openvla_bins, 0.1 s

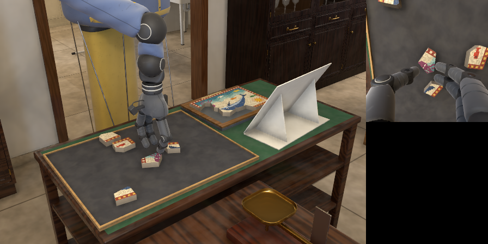R -87 68 1253, 1 89 46, -62 -35 70, 34, tips 0 -29 176, 15 28 178, -15 28 178. Camera 710, -2 -89 -46

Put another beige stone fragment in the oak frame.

126 133 129 128 128 128 57 128 125 129 128 130 129 128 130 129
